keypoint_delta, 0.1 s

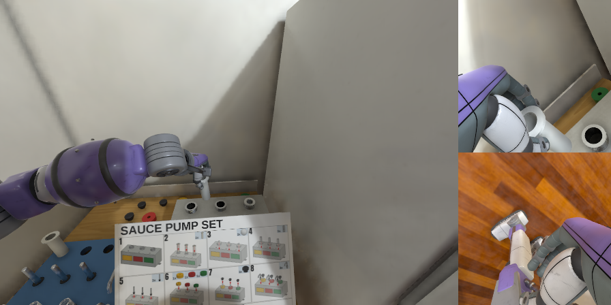R 188 863 -243, -28 51 82, -23 79 -57, 30, tips 15 25 124, 21 69 125, 4 69 126, -12 70 122. L -86 308 405, 3 98 22, -17 22 -96, 21, tips 15 -28 124, 24 -65 126, 6 -64 125, -10 -43 56. Base. Camera 1354, 0 45 89, 100 0 0

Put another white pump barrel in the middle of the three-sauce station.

R500500500501496502499504497t500500500i500500500r500500500 L538510505504496518499501490t503479493i498512496m500509496r500501500 B500500500
